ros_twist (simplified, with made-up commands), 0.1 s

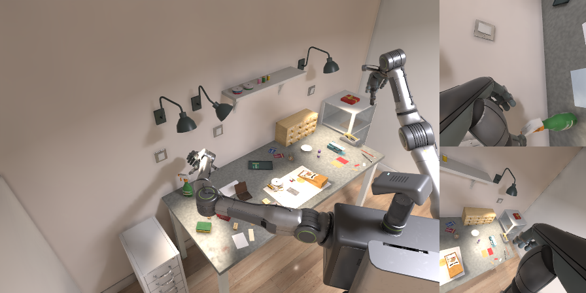R 712 39 1374, 0 0 -100, 100 0 0, 114, tips 18 -13 147, 25 124 148, 5 125 149, -15 125 145, -33 123 122. L 500 951 909, -12 62 -78, -98 -19 0, 60, tips 17 -17 148, 25 -94 149, 5 -95 149, -15 -95 145, -33 -97 130. Camera -691 344 2020, 76 27 -59, 29 -96 -6

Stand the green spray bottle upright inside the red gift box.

right_twist: {linear: {x: 0.000, y: 0.000, z: 0.000}, angular: {x: 0.00, y: 0.00, z: 0.00}}
right_gripper: {position: 0.114}
right_thumb: {thumb_x: 0.000, thumb_y: 0.000, thumb_z: 0.000}
right_index: {index_x: 0.000, index_y: 0.000, index_z: 0.000}
right_middle: {middle_x: 0.000, middle_y: 0.000, middle_z: 0.000}
right_ring: {ring_x: 0.000, ring_y: 0.000, ring_z: 0.000}
right_little: {little_x: 0.000, little_y: 0.000, little_z: 0.000}
left_twist: {linear: {x: -0.011, y: 0.024, z: -0.038}, angular: {x: -0.01, y: 0.01, z: -0.05}}
left_gripper: {position: 0.059}
left_thumb: {thumb_x: 0.001, thumb_y: -0.016, thumb_z: 0.001}
left_index: {index_x: 0.000, index_y: 0.023, index_z: -0.005}
left_middle: {middle_x: 0.000, middle_y: 0.020, middle_z: -0.002}
left_ring: {ring_x: 0.000, ring_y: 0.014, ring_z: 0.000}
left_little: {little_x: 0.001, little_y: 0.027, little_z: 0.003}
